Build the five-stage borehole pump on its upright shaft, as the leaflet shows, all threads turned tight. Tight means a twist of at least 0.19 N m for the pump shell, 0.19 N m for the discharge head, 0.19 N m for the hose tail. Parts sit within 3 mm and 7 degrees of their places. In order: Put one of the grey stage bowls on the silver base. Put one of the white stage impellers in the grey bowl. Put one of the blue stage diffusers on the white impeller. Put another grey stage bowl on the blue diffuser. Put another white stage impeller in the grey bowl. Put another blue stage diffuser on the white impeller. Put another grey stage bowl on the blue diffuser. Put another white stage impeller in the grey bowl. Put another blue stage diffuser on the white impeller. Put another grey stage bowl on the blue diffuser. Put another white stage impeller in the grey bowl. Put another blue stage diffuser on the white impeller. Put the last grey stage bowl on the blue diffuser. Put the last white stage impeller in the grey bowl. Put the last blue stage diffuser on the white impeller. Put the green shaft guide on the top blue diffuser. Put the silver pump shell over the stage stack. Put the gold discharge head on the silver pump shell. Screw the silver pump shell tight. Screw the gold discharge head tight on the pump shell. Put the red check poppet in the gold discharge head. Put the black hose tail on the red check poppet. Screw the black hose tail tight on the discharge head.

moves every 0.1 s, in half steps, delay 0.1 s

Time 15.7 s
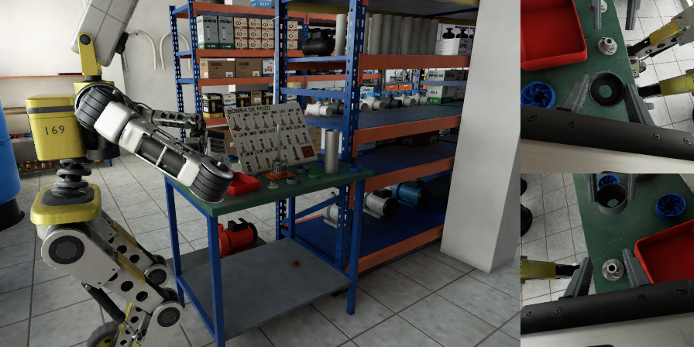C517 R448592544467571563589500546046e473562438 L441592568514571431402500481052e363545620

L514486500500492500500
L532466500500480500500
L553442500500464500500
L570424503500450500500
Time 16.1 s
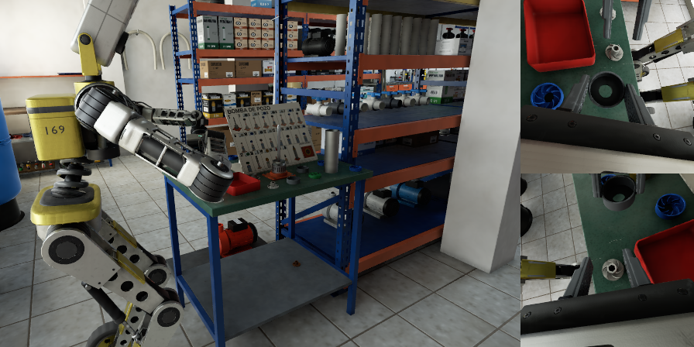C517 R448592544467571563589500546046e473562438 L448585568523571433406500467052e365544620

L581414505500444500500
L587410506500444500500
L592416509500446500500
L596422516499450498500
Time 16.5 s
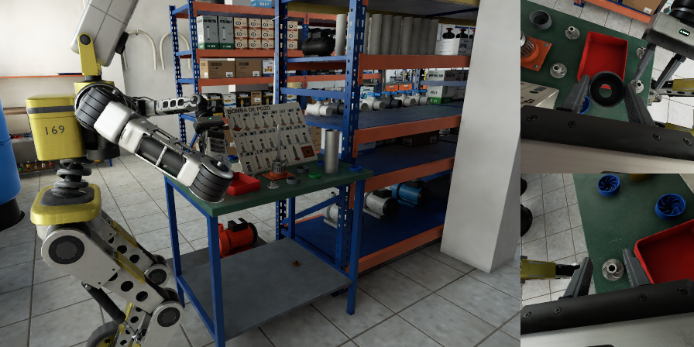C517 R448592544467571563589500546046e473562438 L466567570547571448426500433052e372539621

L602432524499456498500e572474491
L605438529500460500500
L605444532500462500500
L605448532500464500500
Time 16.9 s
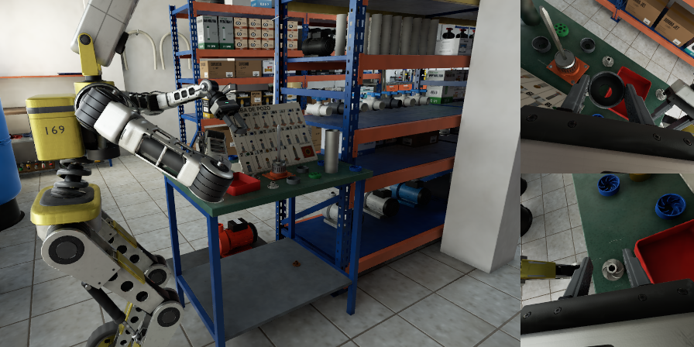C517 R448592544467571563589500546046e473562438 L488553575561571464449500414052e389534618

L606456533500464500500
L605464532500462500500
L598484529500460500500
L588502524500460500500
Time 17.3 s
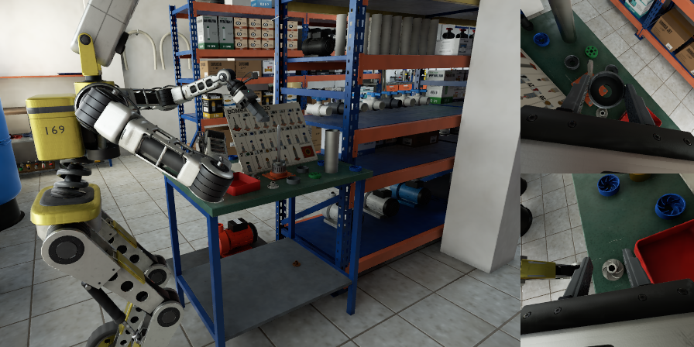C517 R448592544468571563589500546046e473562438 L510545582568571482474500403052e406528609

L569512518500466500500
L548512513502476499500
L525510507502486499500
L508504504
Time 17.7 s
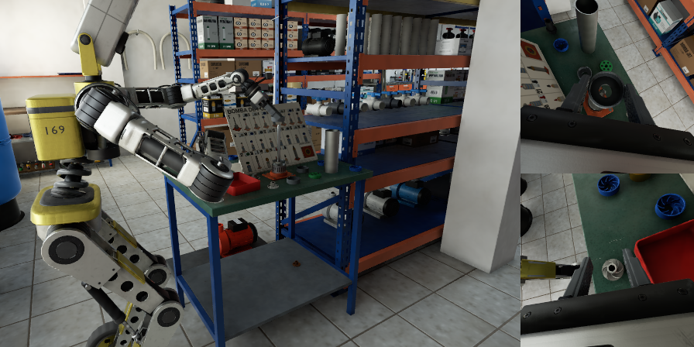C517 R448592544467571563589500546046e473562438 L521547584571571495493500400052e414526603

hold
hold
L500502500
hold
R502508499500498500483 L499512498
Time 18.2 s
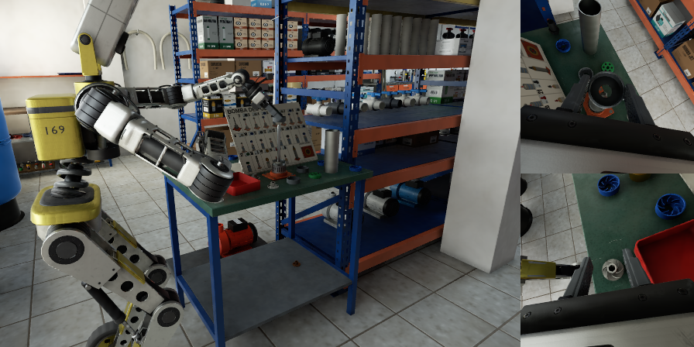C517 R448592544467571563589500546046e473562438 L521547585571570495493500400052e414526603

R502520499500496500500 L499528498
R502530499500496500500 L498552501
R500538500500494500500 L500574500
R500538500 L500588500
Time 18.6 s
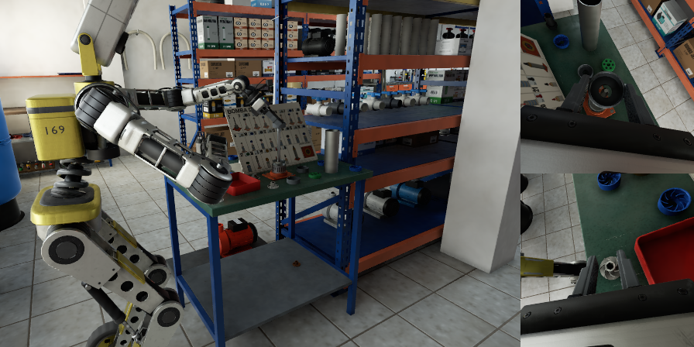C517 R448598544465571562587500549029e472563438 L521557585571571495493500400052e413531603

R500530500 L500590500
R499520498 L500590500498500501500
L500590500
R500502500500500500480 L499582498
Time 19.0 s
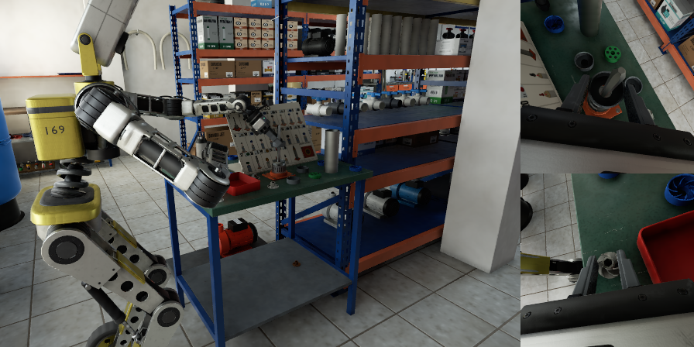C517 R448602543465571562587500550029e471565438 L521577584570571495493500400052e412540602

L498566501
L498546501
L500530500
R500486500 L500518500
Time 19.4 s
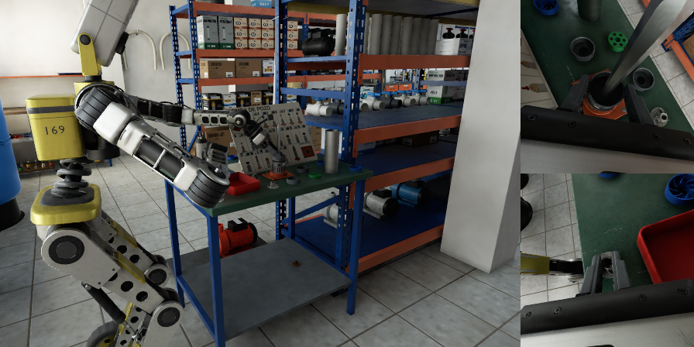C517 R448602543465571561587500550015e471565438 L521588584570571495493500400052e411545601

R500466500
R501452502
R500448500
R500460500
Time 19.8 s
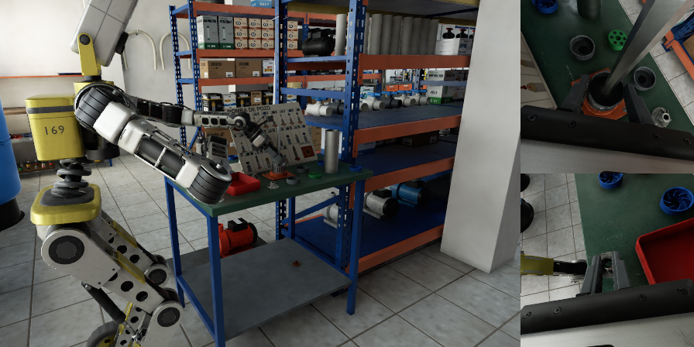C517 R448593543465571562587500550015e473562438 L521588584571571495493500400052e411546601

R500482500
R500496500
hold
hold
L500500500500500500500
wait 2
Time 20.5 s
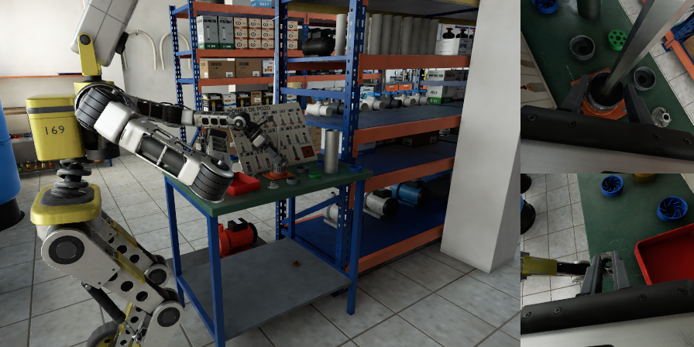C517 R448591543465571562587500550015e474561438 L521588584571571495493500400052e411546601

hold
L500500500500500500516
hold
hold
hold
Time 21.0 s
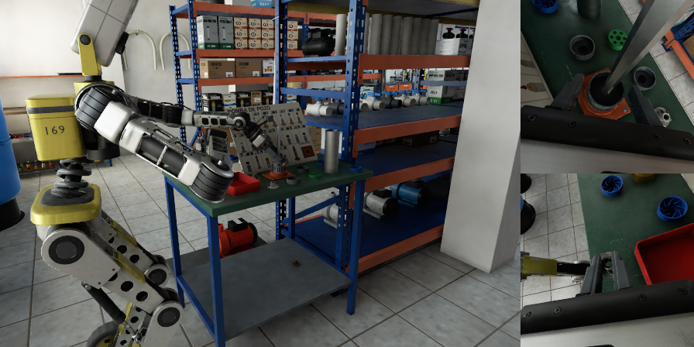C517 R448591543465571562587500550015e474561438 L521588584571571495493500400068e411546601

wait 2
L496496501
L482486503
L465470502
L442454501501502502500
L422446493499506503500
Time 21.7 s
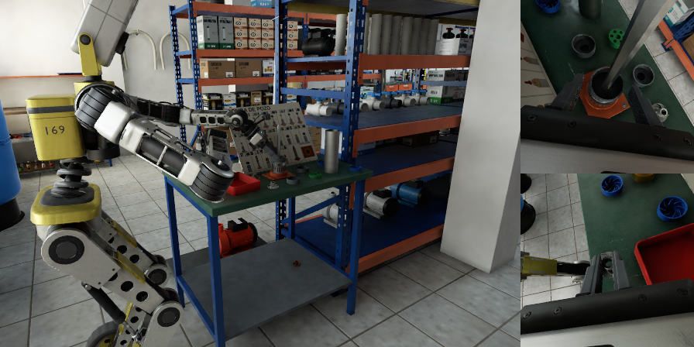C517 R448591543465571562587500550015e474561438 L516583585571571495493500400068e405544606

L405452483499512506500
R505496504500502500500 L395462475500516507500
R518484512500508500500 L390474472500520507500
R537468525500514500500 L390494474501524509500
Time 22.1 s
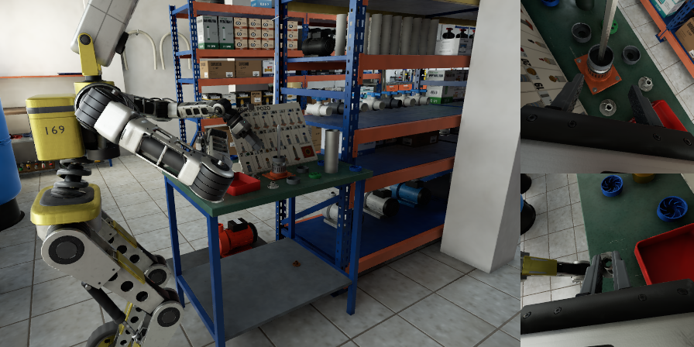C517 R449590544466571562587500549015e474561439 L495574581568573489484500401068e390540616

R559452539500524500500 L397530484502530510500
R578438548500530500500 L409562495504534512500
R584430551500534500500 L430586505504534512500
R588428553500536500500 L451586510502528510500e466508504
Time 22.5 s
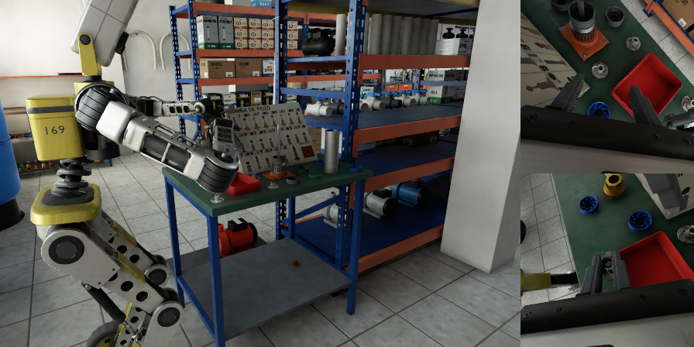C517 R462579552477571567595500532015e478555446 L475581579559578477463501407068e375541620

R588428553500536500500 L468566510503520508500
R588428553499536498500 L480540506502512506500
R587428552499536498500 L490518502499506503500
R589428550502536499500 L498504501500502500500
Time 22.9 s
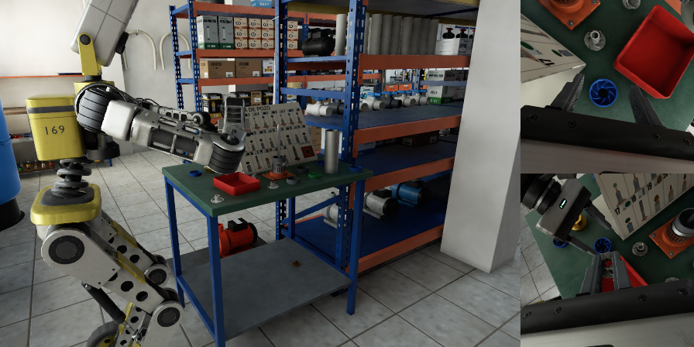C517 R481564564495571570600500506015e481545458 L468594580551581471451500413068e373542620

R589430550502536499500
R589432550502536499500
R589438550500536500500 L500500500
R589454550499536498500
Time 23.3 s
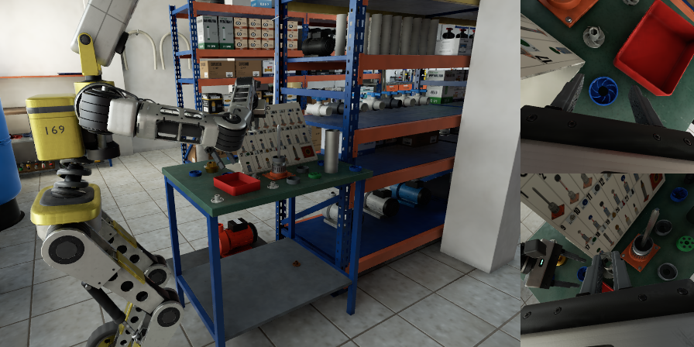C517 R500549575514571569598501480015e481534472 L468594580551581471451500413068e373542620

R585478548501536497500
R576500542501532497500
R559510532502524499500
R539508521502516499500
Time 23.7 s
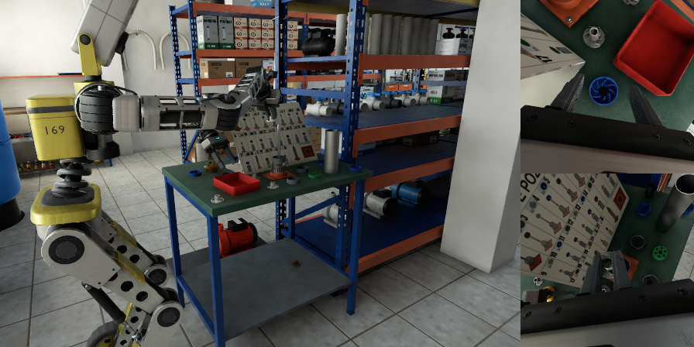C517 R516545584530571564590500457015e475526485 L468594580551581471451500413068e373542620

R520506511
hold
hold
R502512499 L500512500
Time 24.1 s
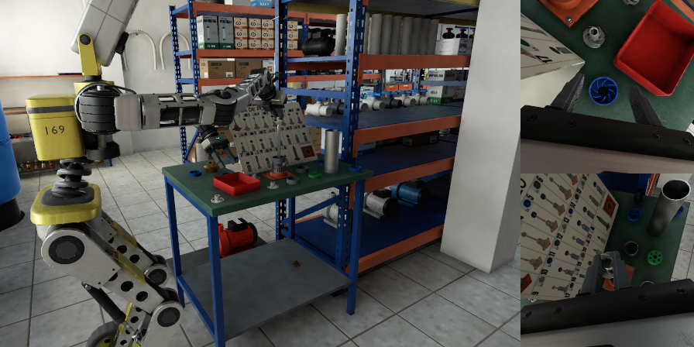C517 R520546586533570563588500453015e474525488 L468594580551581471451500413068e373542620

R502524499 L498526501
R500530500 L498536501
R500528500 L500538500
R500526500 L500532500
